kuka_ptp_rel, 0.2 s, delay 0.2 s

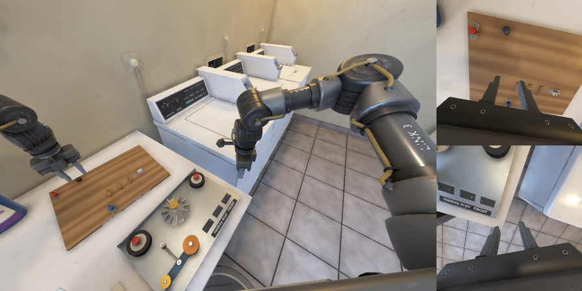R joints 105 18 -110 110 -71 8 99, 476 -127 129, 0 0 -100, 99 -13 0, 39. L joints 113 57 -128 85 -73 14 -24, 515 525 130, 0 0 -100, 64 -76 0, 38. Torso joints 771. Base. Camera 130 -6 612, 72 -7 -69, -9 -100 0

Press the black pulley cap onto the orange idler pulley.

R: PTP_REL {A1 -0.10, A2 -0.07, A3 -0.09, A4 -0.45, A5 0.04, A6 0.11, A7 -0.37}
L: PTP_REL {A1 -2.81, A2 -1.37, A3 -0.86, A4 -6.06, A5 2.11, A6 1.40, A7 -3.92}
